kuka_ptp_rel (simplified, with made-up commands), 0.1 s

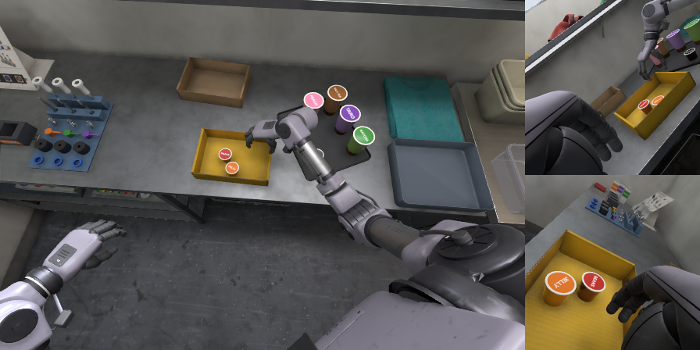R joints 11 13 94 40 -71 -32, 532 -263 938, 2 13 -99, 83 55 9, 67, tips 15 6 124, 24 87 125, 5 88 125, -14 88 122, -36 87 110. L joints 5 33 119 73 -76 -37, 467 241 1079, 15 -26 -95, -48 83 -30, 30, tips 15 -24 124, 22 -70 126, 5 -69 126, -13 -70 121, -33 -70 109. Torso joints 598. Base. Head -36 69. Camera 205 -33 1685, 29 -21 -93, -59 -81 0

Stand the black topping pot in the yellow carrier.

R: PTP_REL {A1 -2.79, A2 3.45, A3 1.72, A4 2.48, A5 2.35, A6 2.79}
R: GRIP(67.4)
L: PTP_REL {A1 0.03, A2 0.08, A3 -0.03, A4 0.06, A5 0.02, A6 -0.01}
L: GRIP(30.1)
